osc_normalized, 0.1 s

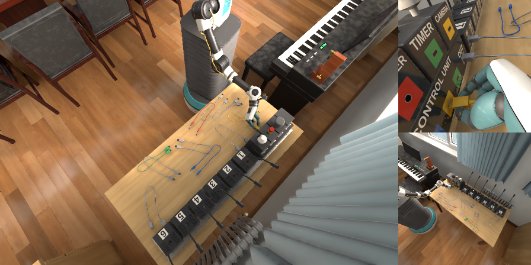R 639 -424 49, 79 -23 -57, -29 -96 -1, 4, tips 11 34 124, 15 61 126, 7 45 63, -10 43 56, -22 42 51. Base. Camera 603 -1019 1199, -20 28 -94, 81 58 0

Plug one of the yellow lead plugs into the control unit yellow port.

[0.000, 0.000, 0.000, 0.000, 0.000, 0.000, 1.00, -0.003, -0.057, 0.013, -0.009, 0.059, 0.015, -0.003, -0.003, 0.016, 0.000, -0.006, 0.023, 0.001, -0.003, 0.015, 0.000, 0.000, 0.000]
